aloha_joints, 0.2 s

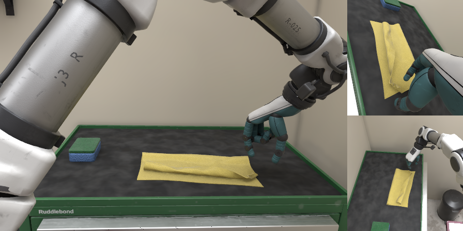R joints 58 31 -7 86 36 77 -119, 612 -564 73, -5 -5 -100, 74 67 -7, 26, tips 15 18 124, 15 75 126, 6 44 74, -10 40 66. Camera 47 -321 324, 96 -7 -28, -6 -100 3
[1.006, 0.542, -0.131, 1.499, 0.634, 1.340, -2.081, 0.27, 0.015, 0.018, 0.124, 0.015, 0.075, 0.126, 0.006, 0.044, 0.074, -0.010, 0.040, 0.066]

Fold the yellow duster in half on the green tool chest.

[0.992, 0.512, -0.150, 1.551, 0.677, 1.260, -1.991, 0.10, 0.015, 0.031, 0.124, 0.015, 0.062, 0.126, 0.006, 0.044, 0.074, -0.010, 0.040, 0.066]
